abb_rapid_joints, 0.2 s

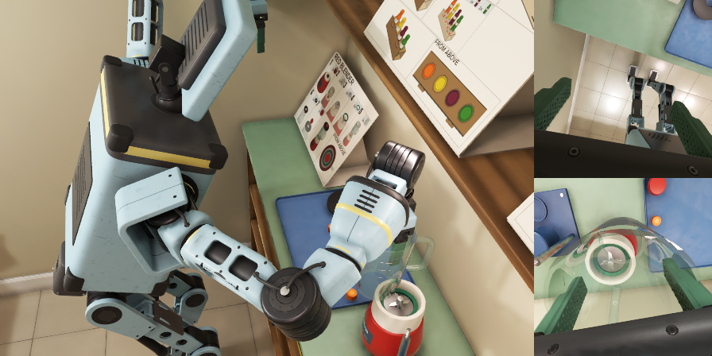R joints 129 65 -79 100 -80 111 -142, 465 -391 1102, 0 0 -100, 0 100 0, 86. L joints 17 139 38 102 143 -96 37, 381 288 1253, 0 0 -100, 0 -100 0, 110. Torso joints 416. Base. Camera 48 -1000 1889, 20 73 -65, 96 -28 -1
T_ROB_R: MoveAbsJ [129.1,65.0,-79.1,100.2,-79.6,111.4,-142.1], vmax, fine, tool0;
T_ROB_R: g_MoveTo 85.7;
T_ROB_L: MoveAbsJ [16.6,139.4,37.7,102.4,142.6,-95.7,36.7], vmax, fine, tool0;
T_ROB_L: g_MoveTo 110.0;
Set_torso [416.1];
Set_base [0.0,0.0,0.0];

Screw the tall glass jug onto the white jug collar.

T_ROB_R: MoveAbsJ [130.3,64.2,-80.9,96.8,-80.7,111.2,-148.7], vmax, fine, tool0;
T_ROB_R: g_MoveTo 94.7;
T_ROB_L: MoveAbsJ [16.5,139.3,37.6,102.6,142.5,-95.6,36.7], vmax, fine, tool0;
Set_torso [417.2];
Set_base [-0.1,-0.1,0.0];
